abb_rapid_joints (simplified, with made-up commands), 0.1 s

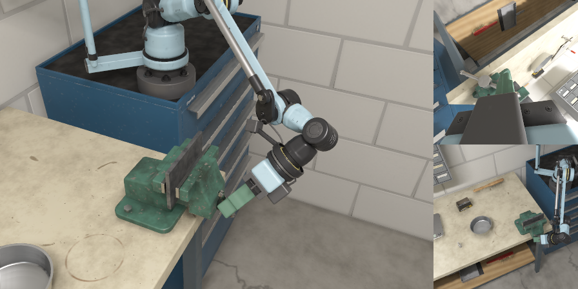R joints -12 68 123 -43 107 -29, 500 -33 79, -14 -70 -70, 61 -62 50, 0. Camera 981 -264 639, -73 31 -61, 37 93 3
MoveAbsJ [-12.5,67.9,122.6,-43.0,106.6,-28.5], v10, fine, tool0;
g_MoveTo 0.0;

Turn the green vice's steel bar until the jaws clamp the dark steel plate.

MoveAbsJ [-16.5,59.6,126.2,-42.7,110.0,-25.6], v400, fine, tool0;
